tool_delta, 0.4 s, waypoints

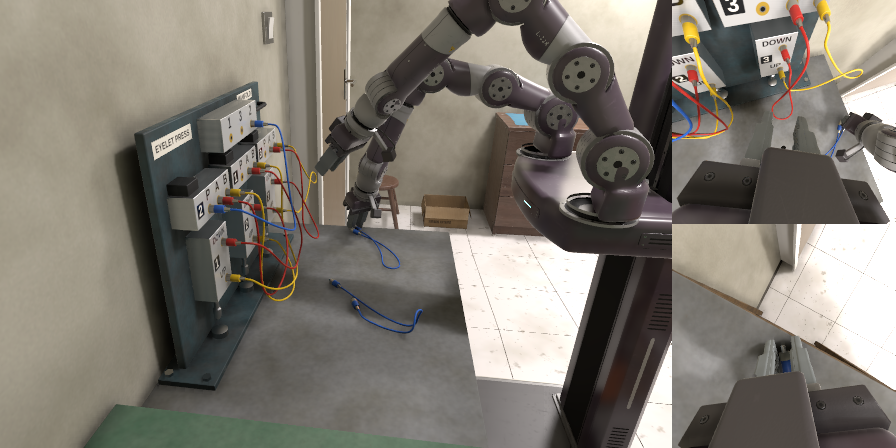R 56 576 1238, -19 92 34, 86 -1 50, 19. L -21 315 991, -52 77 36, 57 1 82, 29. Base. Camera 592, 0 42 91, 100 0 0

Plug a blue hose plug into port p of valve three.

R502500497500500500481 L500500501 B500500500
